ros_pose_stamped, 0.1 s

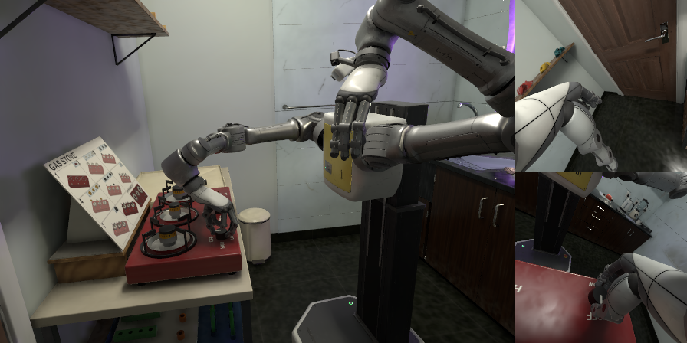R 571 153 98, 0 0 -100, -87 49 0, 31, tips 15 27 134, 26 73 136, 7 74 135, -11 43 68. L 343 482 406, 0 0 -100, -71 -70 0, 104, tips 9 10 133, 25 -112 135, 6 -113 135, -11 -113 131. Base. Camera 645 1019 535, -21 -94 -28, -97 23 -4
right_pose: {position: {x: 0.5715, y: 0.1527, z: 0.0985}, orientation: {x: -0.506, y: 0.862, z: -0.001, w: 0.000}}
right_gripper: {position: 0.0307}
right_thumb: {thumb_x: 0.0147, thumb_y: 0.0269, thumb_z: 0.1338}
right_index: {index_x: 0.0261, index_y: 0.0734, index_z: 0.1358}
right_middle: {middle_x: 0.0068, middle_y: 0.0743, middle_z: 0.1352}
right_ring: {ring_x: -0.0106, ring_y: 0.0434, ring_z: 0.0683}
left_pose: {position: {x: 0.3426, y: 0.4815, z: 0.4060}, orientation: {x: 0.923, y: -0.385, z: 0.002, w: 0.001}}
left_gripper: {position: 0.1037}
left_thumb: {thumb_x: 0.0088, thumb_y: 0.0099, thumb_z: 0.1331}
left_index: {index_x: 0.0249, index_y: -0.1125, index_z: 0.1348}
left_middle: {middle_x: 0.0065, middle_y: -0.1126, middle_z: 0.1353}
left_ring: {ring_x: -0.0114, ring_y: -0.1132, ring_z: 0.1313}
base: {forward: 0.0000, left: 0.0000, turn_left: 0.000}

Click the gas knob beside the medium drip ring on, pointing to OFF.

right_pose: {position: {x: 0.5719, y: 0.1532, z: 0.1039}, orientation: {x: -0.506, y: 0.862, z: -0.001, w: 0.000}}
right_gripper: {position: 0.0155}
right_thumb: {thumb_x: 0.0146, thumb_y: 0.0295, thumb_z: 0.1332}
right_index: {index_x: 0.0251, index_y: 0.0694, index_z: 0.1353}
right_middle: {middle_x: 0.0068, middle_y: 0.0726, middle_z: 0.1349}
right_ring: {ring_x: -0.0106, ring_y: 0.0439, ring_z: 0.0662}
left_pose: {position: {x: 0.3422, y: 0.4812, z: 0.4063}, orientation: {x: 0.923, y: -0.385, z: 0.002, w: 0.001}}
base: {forward: 0.0001, left: -0.0002, turn_left: 0.000}
